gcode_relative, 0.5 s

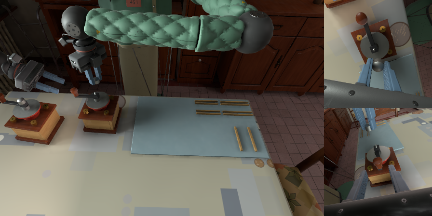R 445 -401 202, 27 85 -44, 95 -31 -1, 46. L 487 -256 243, 0 0 -100, -63 77 0, 23. Base. Camera 1078 -176 716, -63 19 -75, 26 97 3

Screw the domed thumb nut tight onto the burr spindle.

T1 G91 G1 X5.6 Y16.0 Z-4.3
T2 G91 G1 X0.7 Y-12.6 Z-12.4 A-0.3 B-0.1 C8.4 S11.2
